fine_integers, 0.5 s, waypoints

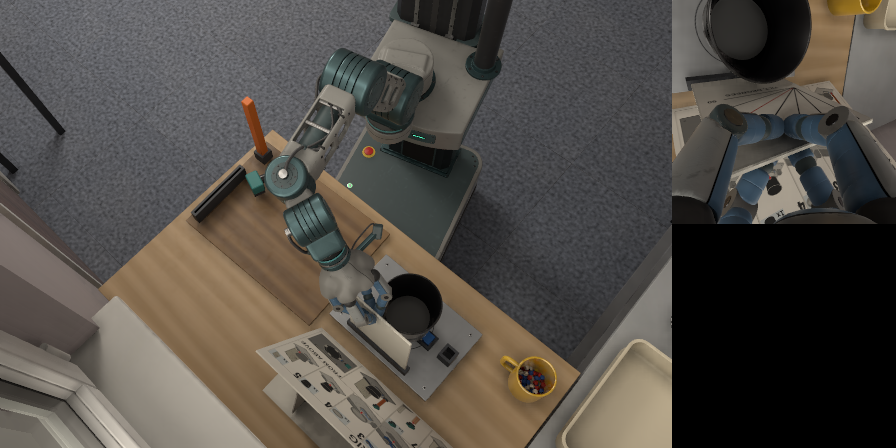R 670 202 260, 14 49 -86, 85 39 36, 6, tips 0 -12 156, 12 0 157, 0 12 156, -12 0 157. Base. Camera 967 345 1405, -34 -23 -91, -46 89 -5
67003,20159,25997,-14762,-25112,-7735,573,0,-1231,15591,1198,0,15728,0,1242,15626,-1194,0,15713,0,0,0

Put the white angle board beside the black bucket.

67091,20132,25746,-14785,-25095,-7689,1634,0,-1844,15553,1837,0,15683,0,1881,15600,-1824,0,15663,21,-1,-1
